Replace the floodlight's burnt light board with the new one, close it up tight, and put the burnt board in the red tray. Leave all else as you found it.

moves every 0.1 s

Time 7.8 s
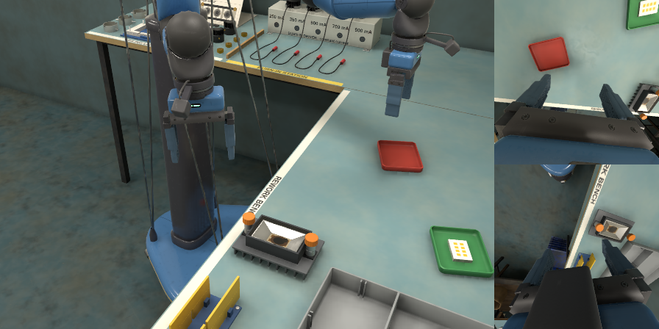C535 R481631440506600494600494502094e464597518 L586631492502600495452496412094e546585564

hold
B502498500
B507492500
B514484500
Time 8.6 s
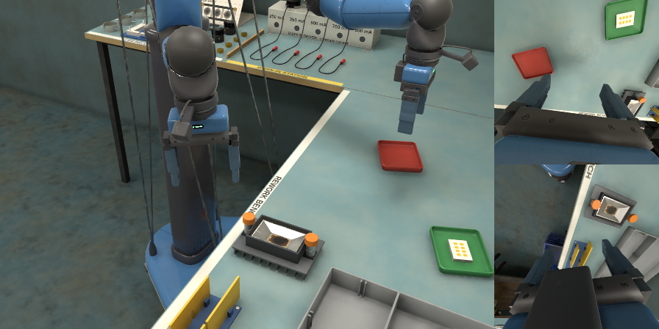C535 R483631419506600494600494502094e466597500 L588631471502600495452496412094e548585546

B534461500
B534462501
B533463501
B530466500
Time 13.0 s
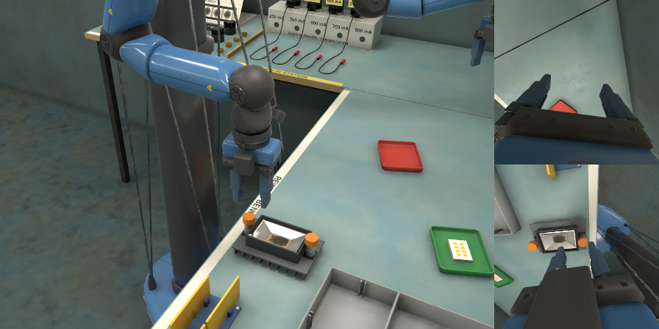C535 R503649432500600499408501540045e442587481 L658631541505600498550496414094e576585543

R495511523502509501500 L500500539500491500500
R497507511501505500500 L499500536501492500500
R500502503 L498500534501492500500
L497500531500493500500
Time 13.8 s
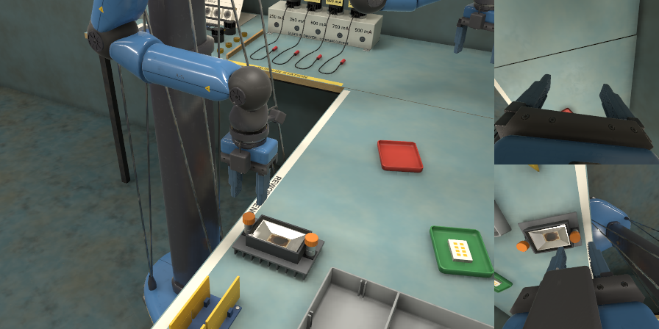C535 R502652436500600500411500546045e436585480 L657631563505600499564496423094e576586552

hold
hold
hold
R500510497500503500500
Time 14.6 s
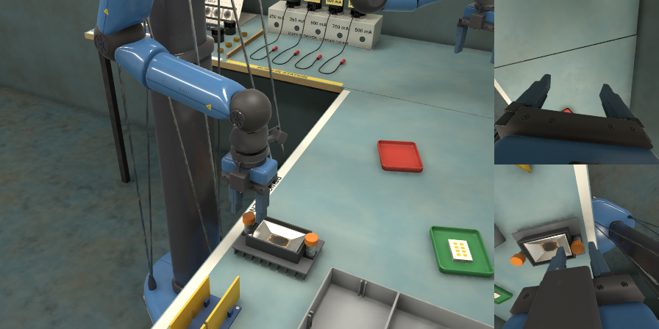C535 R502662434500600500414500550045e439587480 L657631563505600500564496423094e576585552

R500511500
R500507501
R500505501500500500460
R500503500500500500460
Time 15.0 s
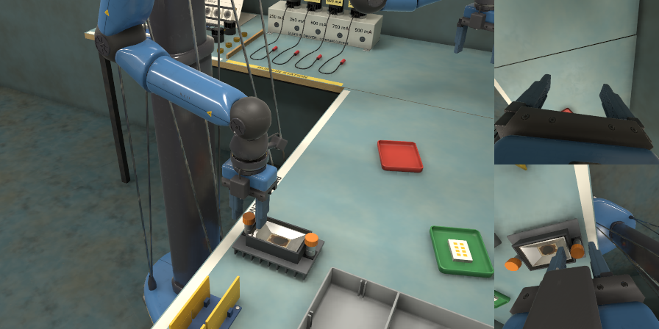C535 R502665434500600500414500550045e440587480 L657631563505600500564496423094e576585552

R500501500500500500460 L500500500
hold
R500500500500500500464
hold
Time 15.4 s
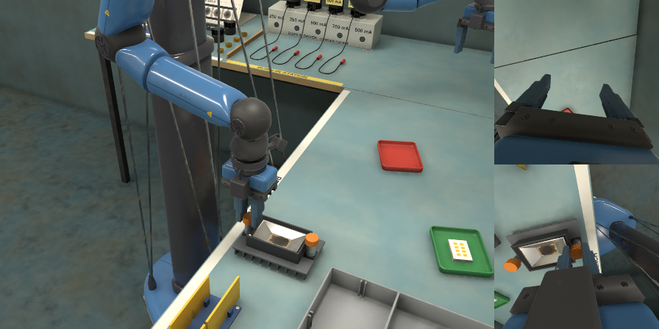C535 R502665434500600500414500551023e440587480 L657631563505600500564496423094e576585552

hold
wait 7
R500500499500478500500
R500501499500456500500
R500501500500449500500
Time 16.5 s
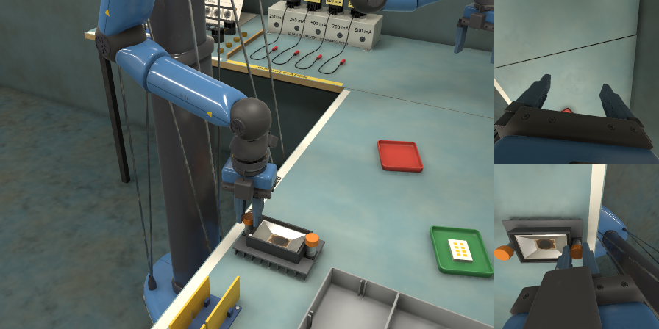C535 R502665434500600500402500520023e440587480 L657631563505600499564496423094e576585552

R500501500500449499500
R500501500500449499500
R500501500500449500500
R500501500500448500500
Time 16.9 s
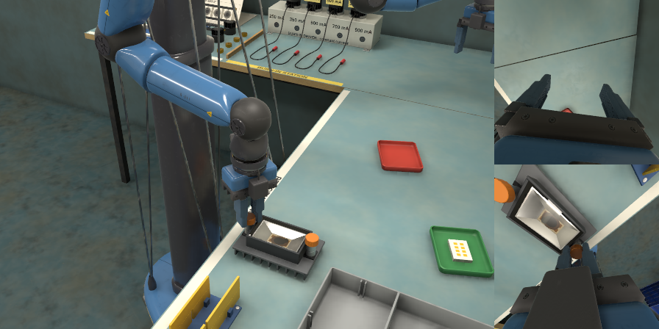C535 R502665434500600500416500445023e440587479 L657631563505600499564496423094e576585552

R500501500500448500500
R500501500500448500500
R500501500500449500500
R500502500501449500500
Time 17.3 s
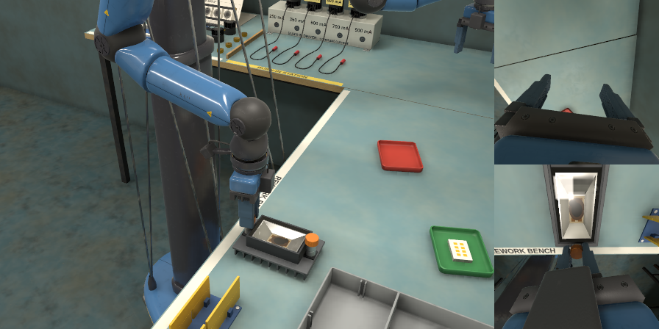C535 R502665434500600500480500402023e439587479 L657631563505600499564496423094e576585552

R500502500501449500500
R500502500500449500500
R500502500501448500500
R500502500501448500500
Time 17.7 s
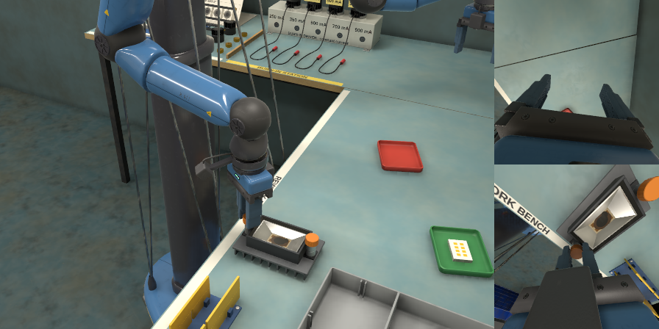C535 R502665434500600500556500417023e440587480 L657631563505600499564496423094e576585552

R500502500500449500500
R500502500500449500500
R500502500500449500500
R500502500500448500500
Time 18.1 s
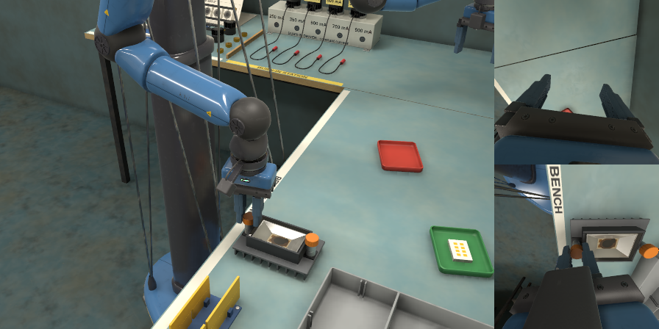C535 R502665434500600500598500480023e439587480 L657631563505600499564496423094e576585552

R500502500500448500500
R500502500500449500500
R500502500500452500511
R500502500500469500500
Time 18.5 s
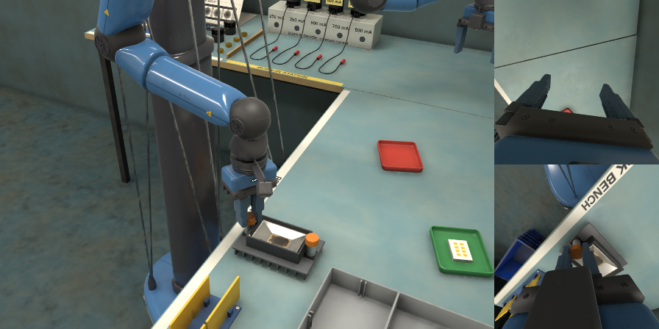C535 R502665434500600500588500547023e439587480 L657631563505600499564496423094e576585552

R500502500500487500500
hold
hold
hold
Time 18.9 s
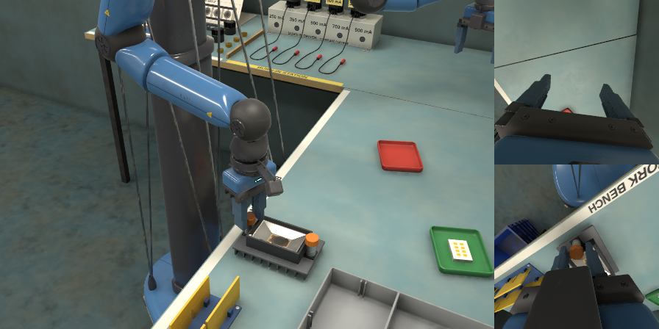C535 R502666434500600500577500564034e440587480 L657631563505600500564496423094e576585552

hold
hold
hold
R500499500500522500500
R500499500500545500500
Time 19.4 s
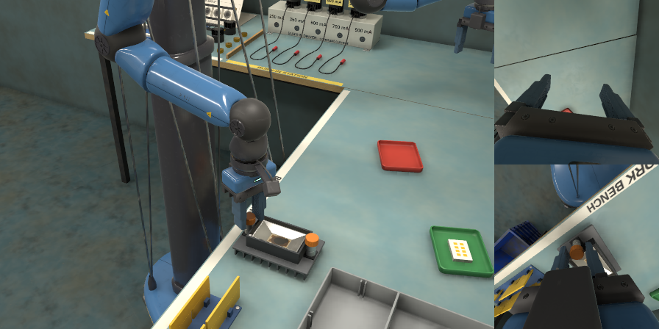C535 R502666434500600500585500553034e439587480 L657631563505600500564496423094e576585552

R499499500500553500500
R499499501500554500500
R500499501501554500500
R500499500501554500500
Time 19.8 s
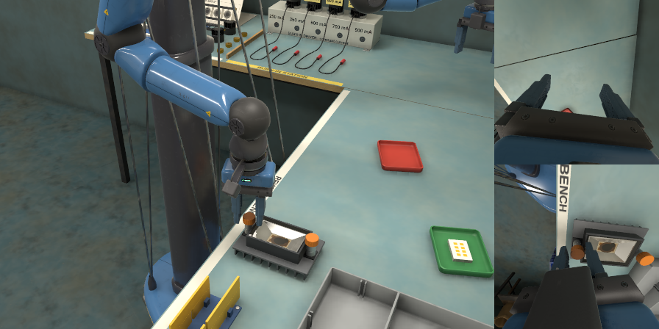C535 R502665434500600500596500473034e439587480 L657631563505600500564496423094e576585552

R500500499500554500500
R500500500500553500500
R500500500500553500500
R500500500500554500500
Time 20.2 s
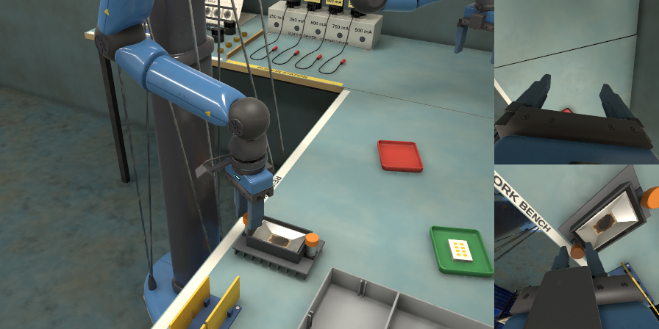C535 R502665434501600500546500411034e439587480 L657631563505600500564496423094e576585552

R500500500500554501500
R500500500500553501500
R500500500500553500500
R500500500500554500500
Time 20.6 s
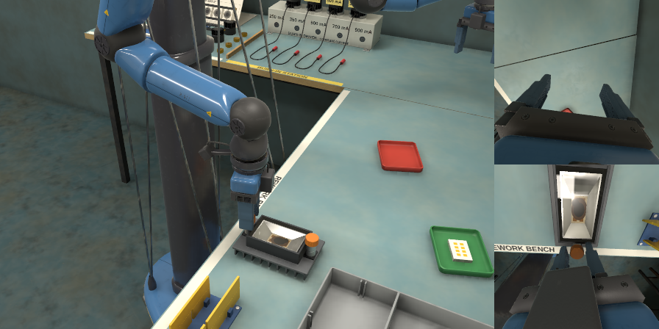C535 R502665434500600500466500406034e439587480 L657631563505600500564496423094e576585552

R500499500500554500500
R500499500500553500500
R499500500500553500500
R500500500500554500500
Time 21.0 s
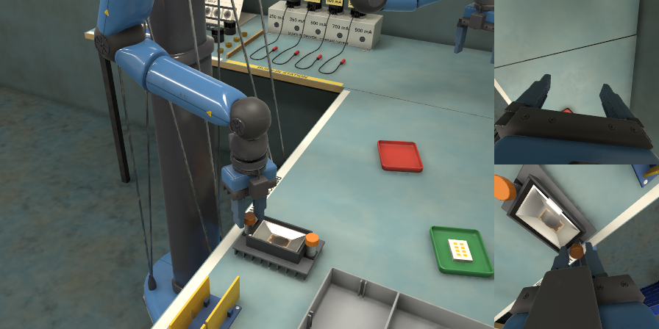C535 R502665434500600500408500460034e439587480 L657631563505600500564496423094e576585552

R500500500500554500500
R500500500500553500500
R500500500500553500500
R500500500500554500500
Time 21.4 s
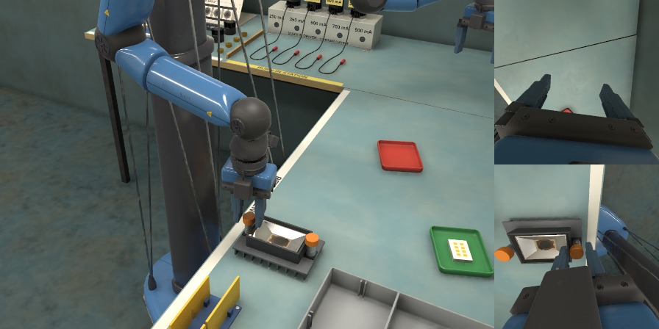C535 R502665434500600500409500541034e440587480 L657631563505600500564496423094e576585552

R500500500499554500500
R500500500499554500500
R499500500500553500500
R499499500500553500500
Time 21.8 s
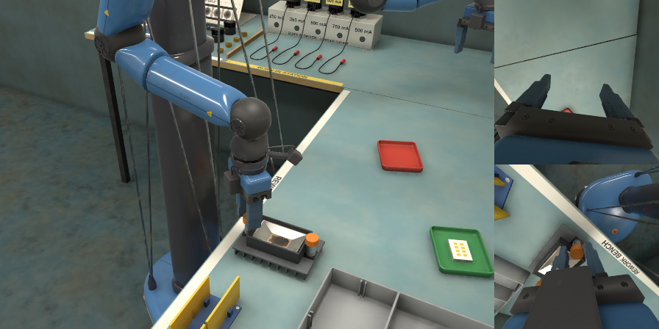C535 R502665434500600500468500595034e440587480 L657631563505600500564496423094e576585552

R500499500500554500500
R500500501500550500466
R500500500500532500500
R500500500500513500500
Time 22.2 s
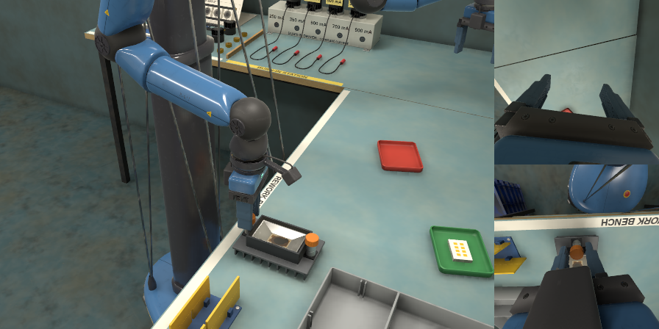C535 R502665434500600500535500594034e440587480 L657631563505600500564496423094e576585552

R500500500500504500500
hold
hold
hold
hold
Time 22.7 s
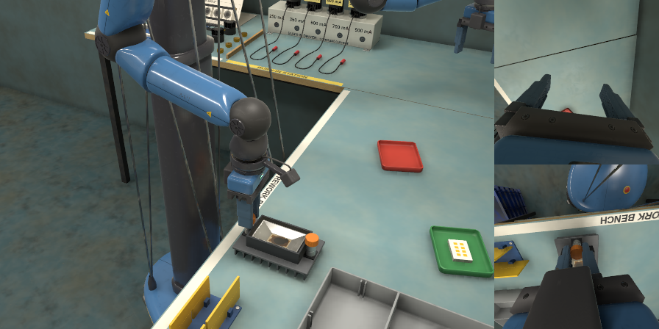C535 R502665434500600500538500592023e440587480 L657631563505600500564496423094e576585552

R500500500500477500500
R500500500500454500500
R500500500500447500500
R500500500500447500500
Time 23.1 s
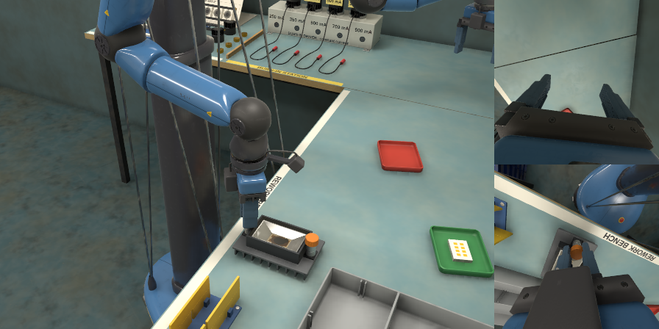C535 R502665434499600500475500597023e440587480 L657631563505600500564496423094e576585552

R500500500500446500500
R500500501500446500500
R500500501500446500500
R500500500500447500500
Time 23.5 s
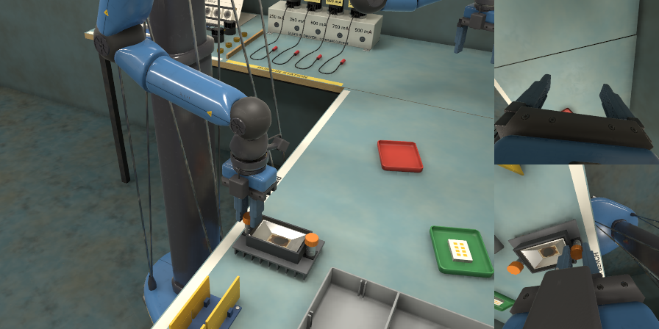C535 R502665434500600499412500547023e439587479 L657631563505600500564496423094e576585552

R500500500501447500500
R500500500501446500500
R500500500501446500500
R499500500501446500500
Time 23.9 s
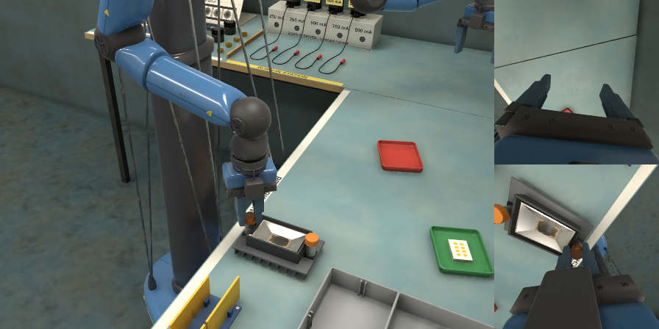C535 R502665434500600500406500467023e439587480 L657631563505600499564496423094e576585552

R499500501500446500500
R499500501500446500500
R500500500500446500500
R500500500500447500500
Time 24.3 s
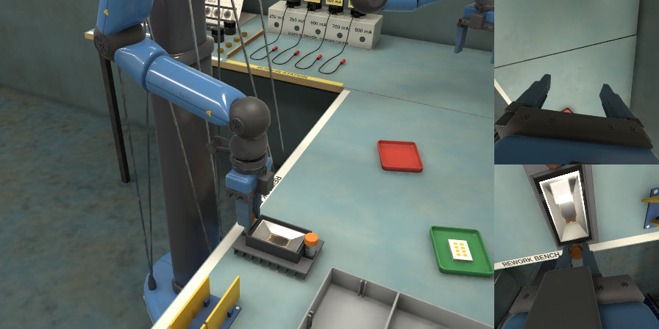C535 R502665434500600500460500408023e439587480 L657631563505600500564496423094e576585552

R500500500500447500500
R500500500500446500500
R500500500500446500500
R500500499500446500500
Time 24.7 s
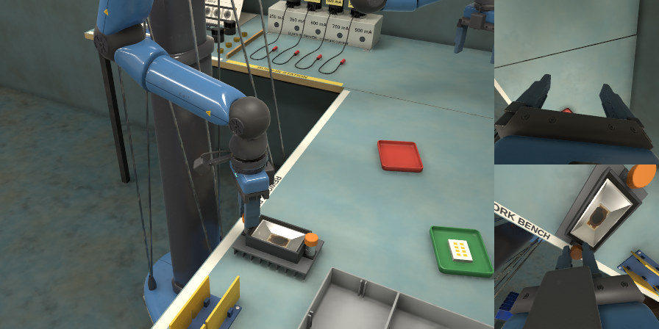C535 R502665434500600500540500409023e439587480 L657631563505600499564496423094e576585552

R500500499500446500500
R500500499500447500500
R500500500500446500500
R500500500500447500500
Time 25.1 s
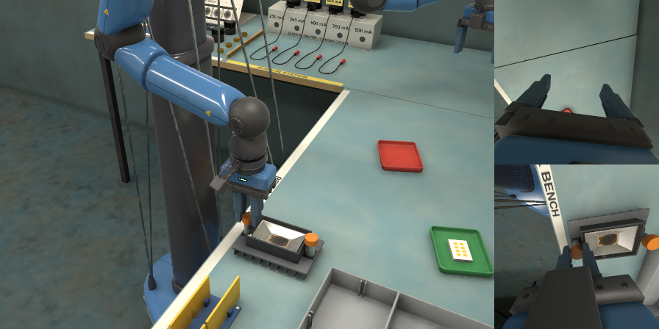C535 R502665434500600500595500467023e439587480 L657631563505600500564496423094e576585552

R500500500500447500500
R500500499500446500500
R501500499500446500500 L500500500500499500500
R501500500500450500511
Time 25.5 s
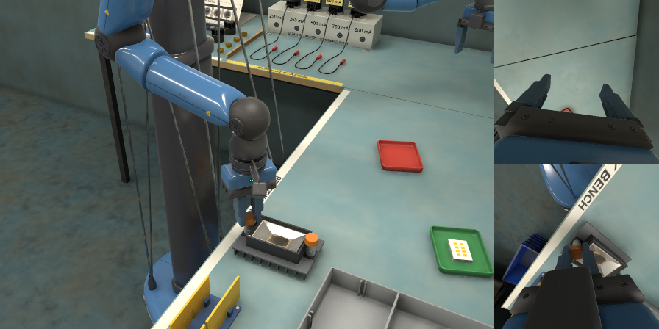C535 R502665434500600500589500547023e440587480 L657631563505600500564496424094e576585552

R500500500500468500500
R500500500500487500500
R500500500500496500500
hold
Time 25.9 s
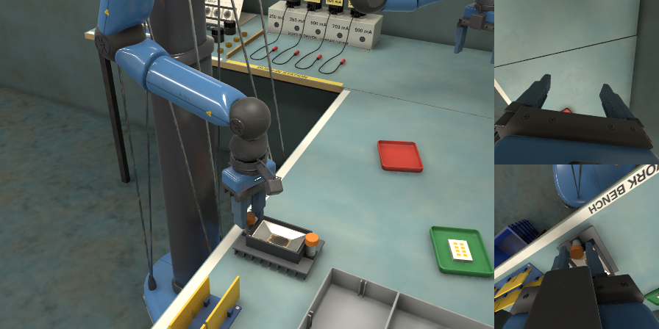C535 R502665434500600500577500564034e439587480 L657631563505600500565496424094e576585552

hold
hold
hold
R500500500500523500500
R500500500500546500500
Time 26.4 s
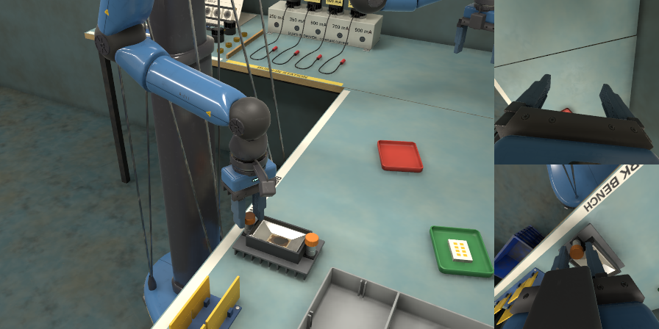C535 R502665434500600500590500544034e439587480 L657631563505600500564496424094e576585552

R500500500500553500500
R499500500500553501500
R499500500500553501500
R500499500500554500500
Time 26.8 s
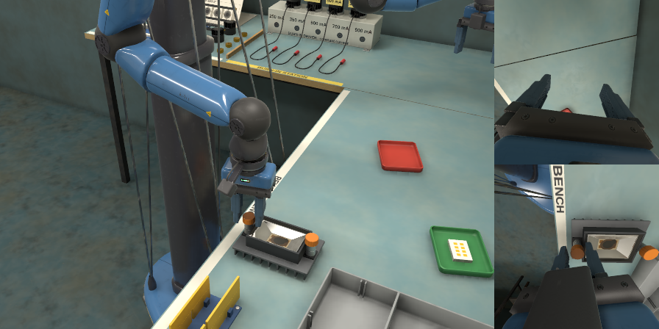C535 R502665434500600500593500464034e440587480 L657631563505600500564496424094e576585552

R500499500500554500500
R500500500500554500500
R500500500500553500500
R500500500500553500500
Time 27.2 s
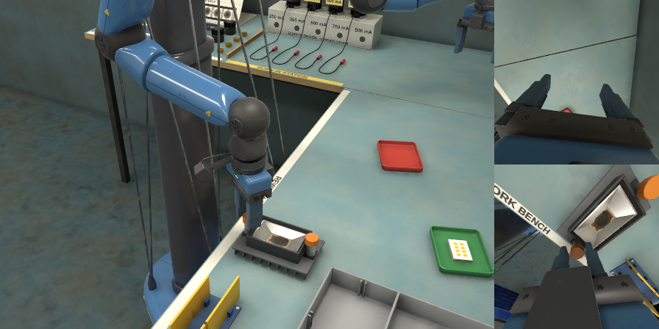C535 R502665434500600500537500407034e439587480 L657631563505600500564496424094e576585552

R500500500500554500500
R500500500500554500500
R500500500500554500500
R500500500500553500500
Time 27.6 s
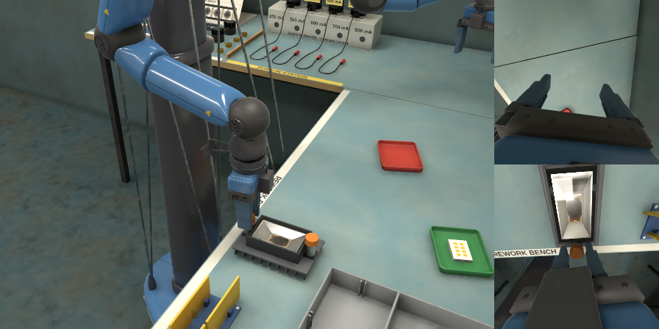C535 R502665434501600500457500410034e439587480 L657631563505600500564496424094e576585552

R500500500500553500500
R500499500500554500500
R500499500500554500500
R500500500500554500500
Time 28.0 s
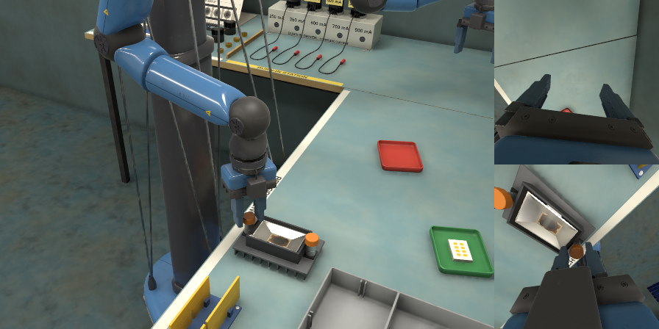C535 R502665434500600499404500471034e439587480 L657631563505600500564496424094e576585552

R500500500500554500500
R500500500500553500500
R500500500500553500500
R500500500500554500500
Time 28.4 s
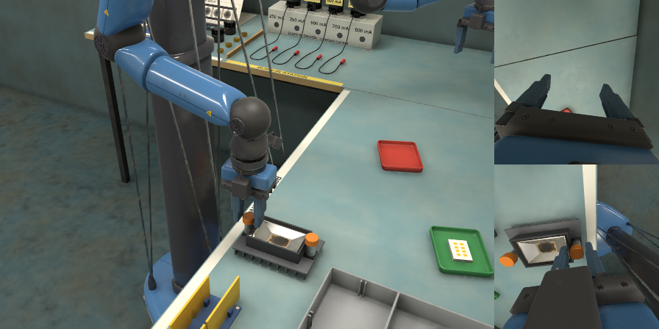C535 R502665434500600500413500550034e439587480 L657631563505600500564496424094e576585552

R500500500500554500500
R500500500500553500500
R499499500500553500500
R499499500500554500500
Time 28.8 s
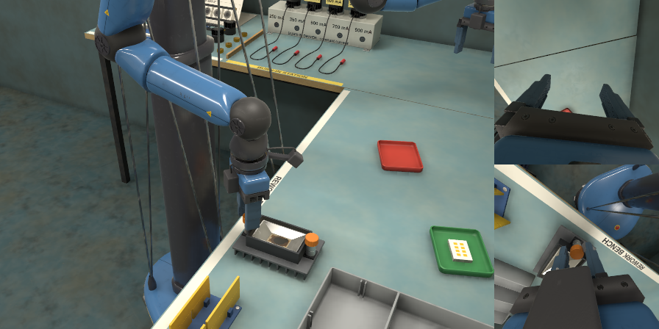C535 R502665434499600500478500597034e440587480 L657631563505600500564496424094e576585552

R500500501500554500500
R500500500500550500466
R500500500499532500500
R500500500499513500500
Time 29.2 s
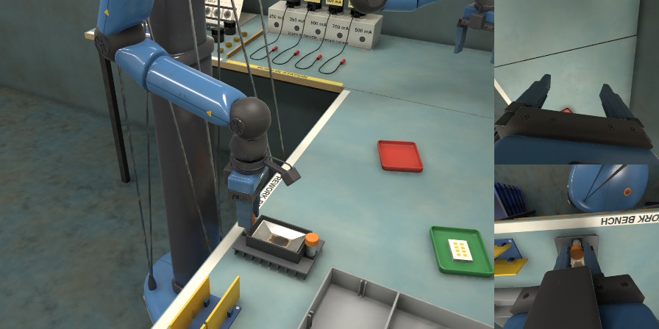C535 R502665434500600500537500593024e439587480 L657631563505600500564496424094e576585552

R500500500500504500500
hold
hold
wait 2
R500500500500477500500
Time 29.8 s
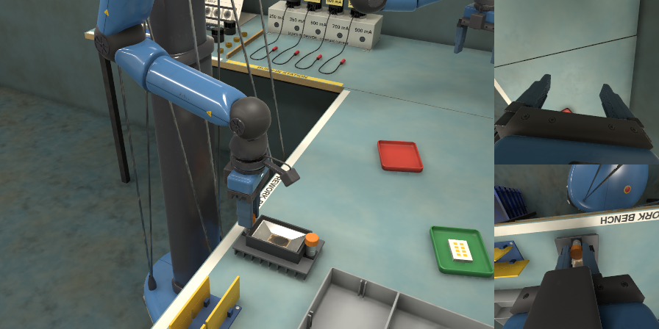C535 R502665434500600500539500592023e439587480 L657631563505600500564496424094e576585552

R500500500500454500500
R500500500500447500500
R500500500500446500500
R500500500500446500500
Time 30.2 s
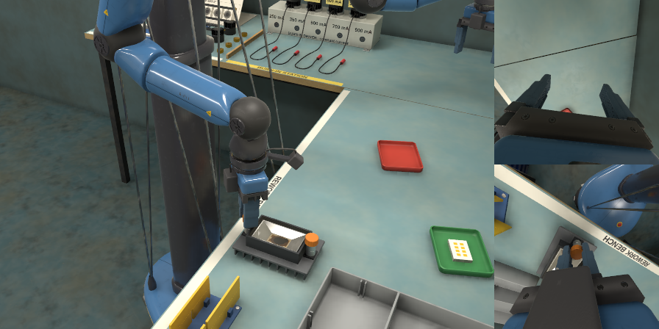C535 R502665434500600499465500594023e439587480 L657631563505600500564496424094e576585552

R500500501501446500500
R500500501501446500500
R500500500500447500500
R500500500500447500500
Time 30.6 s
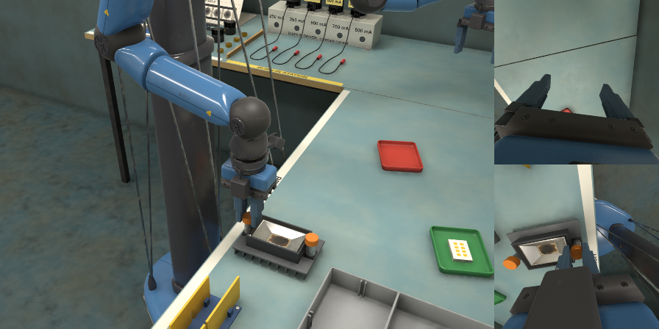C535 R502665434500600500407500538023e439587480 L657631563505600500564496424094e576585552

R499500500500446500500
R499500500500446500500
R500500500500447500500
R500500500500446500500
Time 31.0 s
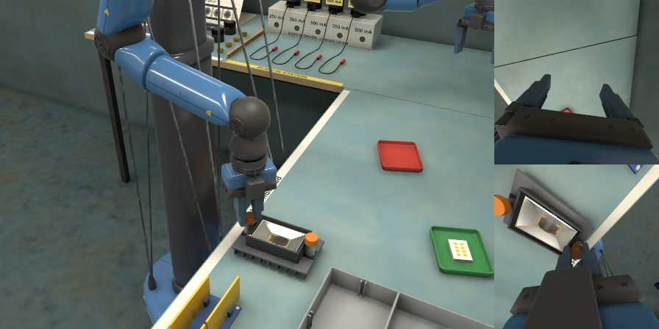C535 R502665434500600500409500458023e439587480 L657631563505600500565496424094e576585552

R500500500500446500500
R499500500500446500500
R499500500500446500500
R500500500500447500500
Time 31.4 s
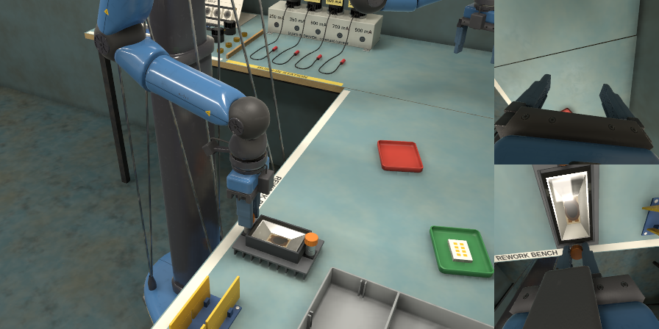C535 R502665434501600500470500405023e439587480 L657631563505600500564496424094e576585552

R500500500500447500500
R500500500500446500500
R500500500500446500500
R500500500500446500500
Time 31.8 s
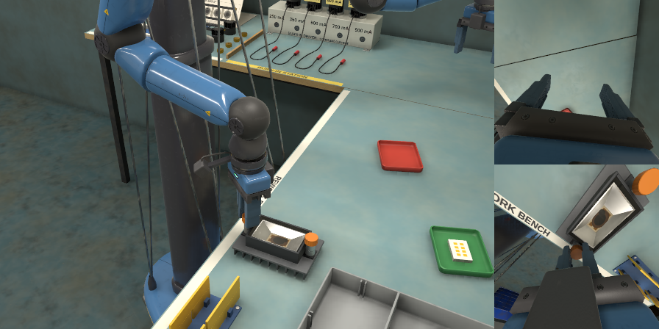C535 R502665434500600500549500413023e439587480 L657631563505600500564496424094e576585552

R500500500500446500500
R500500499500446500500
R500500499500447500500
R500500500500446500500
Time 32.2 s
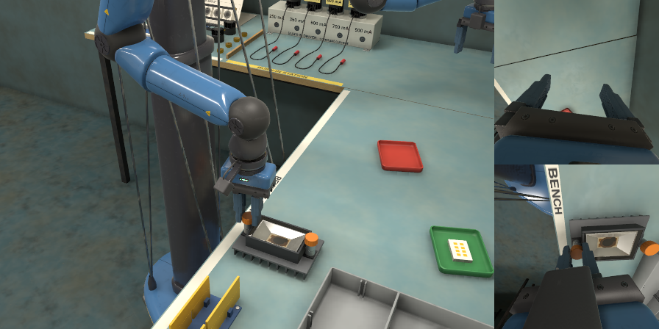C535 R502665434500600500597500477023e439587480 L657631563505600500564496424094e576585552

R500500500500446500500
R500500500500446500500
R500500500500450500511
R501500500500468500500
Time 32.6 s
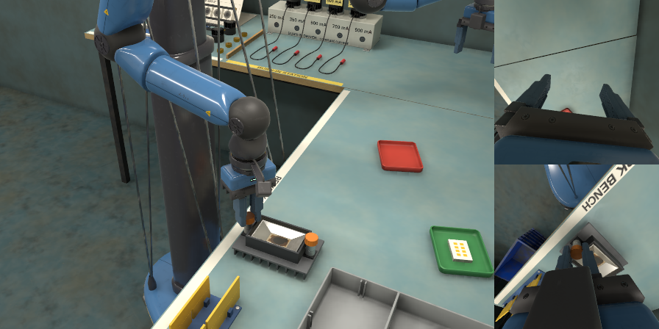C535 R502665434500600500584500554023e439587480 L657631563505600500564496424094e576585552

R501500500500487500500
R501500500500496500500
hold
hold
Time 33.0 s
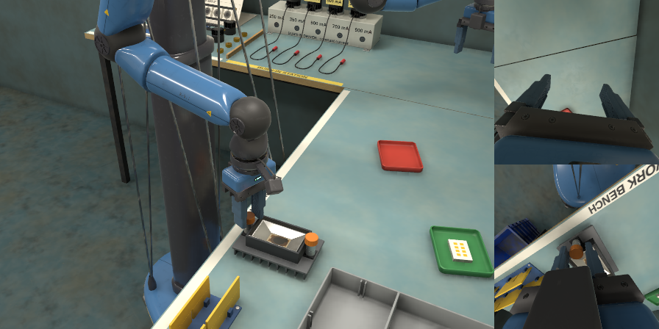C535 R502665434500600500577500564034e439587480 L657631563505600500565496424094e576585552

hold
hold
hold
R499500500500523500500
R499500500500546500500
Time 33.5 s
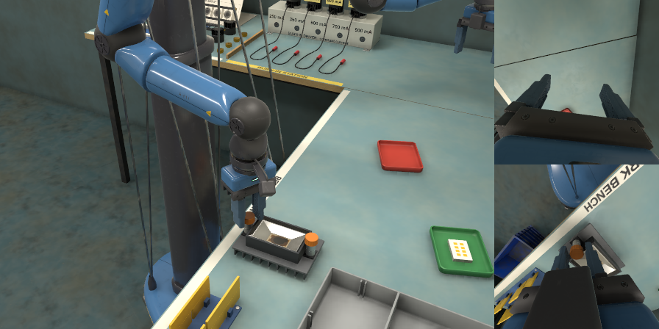C535 R502665434500600500590500543034e439587480 L657631563505600500564496424094e576585552

R499499500500553500500
R500499500500553500500
R500500500500554500500
R500500500500554500500
